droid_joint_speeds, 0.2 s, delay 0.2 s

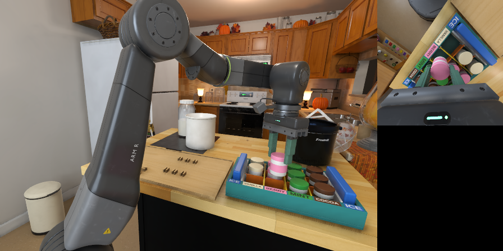R joints 1 28 65 0 88 13, 573 -76 138, 0 0 -100, 24 97 0, 46. Torso joints 357. Base. Camera 66 -331 337, 56 80 -22, 82 -57 2

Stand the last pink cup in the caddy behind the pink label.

[-0.01, 0.01, 0.10, 0.00, -0.11, 0.01, 0.61, 0.000, 0.000, 0.000, 0.00]
